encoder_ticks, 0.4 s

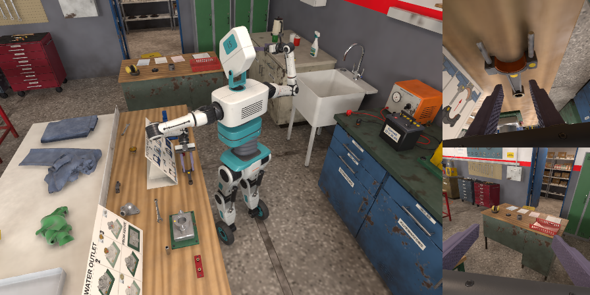R joints 9 67 66 118 -94 89 10, 390 -495 564, 98 8 -19, 7 -100 -6, 128. L joints 77 75 -122 131 -97 96 35, 93 384 44, -64 30 -71, -42 -91 0, 46. Torso joints 395. Base. Camera -1058 971 1235, 63 -47 -62, -61 -79 -2
2152,2815,2804,3391,976,3057,2159,128,2922,2897,655,3534,940,3138,2452,46,395,0,0,2048

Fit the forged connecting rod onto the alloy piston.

2152,2815,2804,3392,976,3057,2160,128,2903,2905,643,3529,915,3120,2447,46,395,0,0,2048
